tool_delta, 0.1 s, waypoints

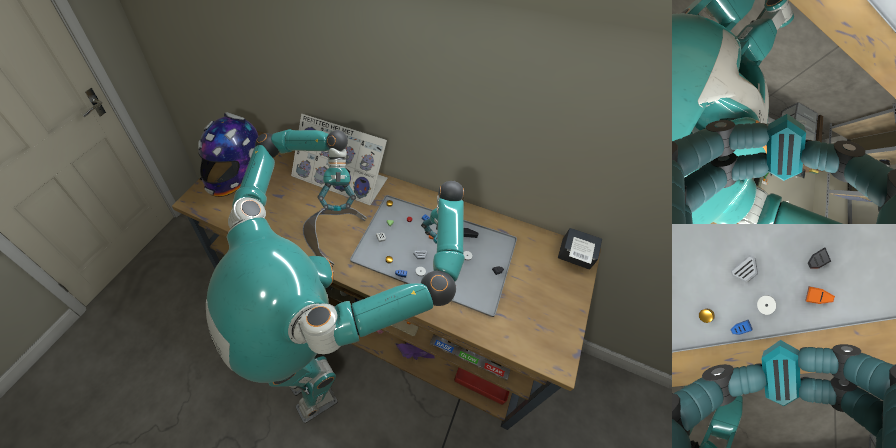R 296 1154 825, -1 100 0, 84 1 -54, 18, tips 0 -19 129, 12 16 130, -12 16 130. L -50 1087 911, -4 74 -67, 99 14 9, 18, tips 0 19 129, 12 -17 130, -12 -16 130. Base. Camera 2211, -4 79 62, 100 5 0

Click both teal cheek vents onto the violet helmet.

R500499499499500500486t500512494i500489495m500488493 L500499500500500501485t500489494i500510495m500510496 B474556525
